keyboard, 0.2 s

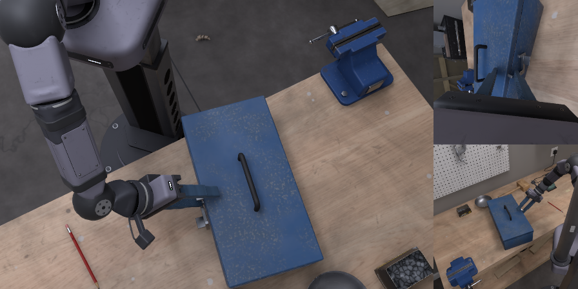R -27 918 222, 68 71 19, -68 71 -19, 48. Camera 1037, 0 94 35, 100 0 0

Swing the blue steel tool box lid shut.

> a12 r12 s3 z32
